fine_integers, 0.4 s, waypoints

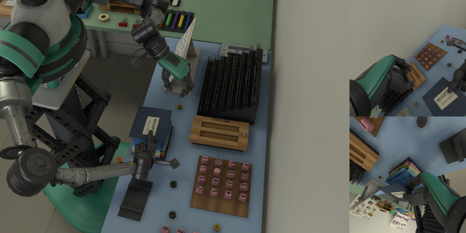R 359 -77 118, -23 97 -3, -4 -4 -100, 0, tips 15 39 124, 24 52 125, 6 52 125, -10 42 56, -22 42 51. L 436 -12 307, 1 0 -100, -99 16 -1, 29, tips 15 -25 125, 24 -69 125, 7 -69 125, -10 -40 66, -22 -39 59. Base. Camera 627 -775 1184, -15 59 -79, 97 25 0
35909,-7734,11760,-15963,-1538,2185,0,1522,3877,12396,2387,5173,12544,619,5238,12463,-1016,4243,5599,-2187,4165,5131,43603,-1219,30711,-20322,23855,-106,2902,1537,-2487,12472,2376,-6875,12546,650,-6904,12517,-1010,-4026,6562,-2160,-3924,5941,0,0,0

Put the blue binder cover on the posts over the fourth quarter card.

35848,-7585,10312,-17004,-1343,2151,0,1714,5372,11861,2199,4404,12194,536,4612,12099,-1066,4197,5645,-2111,4076,5198,43618,-1236,30722,-20321,23857,-109,2905,1538,-2489,12489,2373,-6880,12544,654,-6909,12514,-1014,-4042,6568,-2128,-3887,5982,-1,-2,0
